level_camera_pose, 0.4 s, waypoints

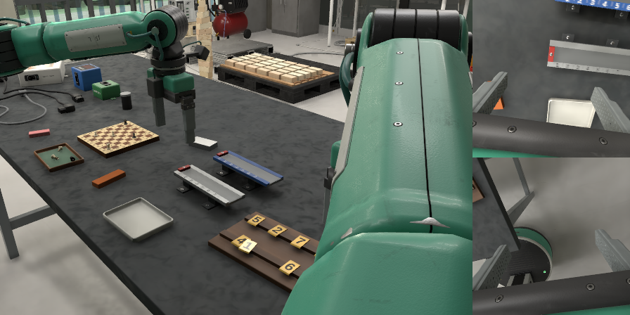R 135 298 363, 0 100 0, 58 0 -81, 110. L -138 362 893, 0 100 0, 61 0 -79, 109. Camera 1297, -1 44 90, 100 2 0
R534575341500600500558500419110 L465590473500600500561500421109

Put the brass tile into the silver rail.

R534574341500600500558500419110 L474594458499600493589497455090
